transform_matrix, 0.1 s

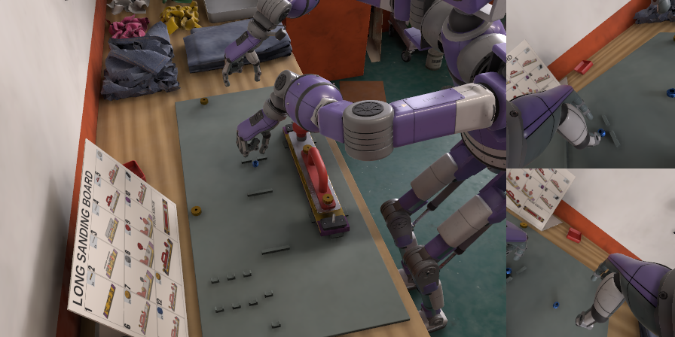R 558 -278 161, 0 0 -100, 100 0 0, 48, tips 14 4 125, 15 89 125, 6 44 74, -10 40 66. L 569 -81 63, 0 0 -100, -100 1 0, 16, tips 15 -25 124, 15 -69 126, 7 -43 74, -10 -40 66. Base. Camera 695 855 915, -9 -71 -70, -98 19 -7
right matrix: 0.001 1.000 -0.002 0.558 1.000 -0.001 0.001 -0.278 0.001 -0.002 -1.000 0.161; gripper: 0.048; thumb: 0.014 0.004 0.125; index: 0.015 0.089 0.125; middle: 0.006 0.044 0.074; ring: -0.010 0.040 0.066
left matrix: -0.013 -1.000 -0.001 0.569 -1.000 0.013 0.002 -0.081 -0.002 0.001 -1.000 0.063; gripper: 0.016; thumb: 0.015 -0.025 0.124; index: 0.015 -0.069 0.126; middle: 0.007 -0.043 0.074; ring: -0.010 -0.040 0.066
base: 0.000 0.000 0.000

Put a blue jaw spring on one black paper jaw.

right index: 0.015 0.090 0.125; middle: 0.006 0.043 0.074
left matrix: -0.013 -1.000 -0.001 0.569 -1.000 0.013 0.002 -0.080 -0.002 0.001 -1.000 0.058; gripper: 0.015; thumb: 0.016 -0.024 0.124; middle: 0.007 -0.044 0.074; ring: -0.010 -0.040 0.065
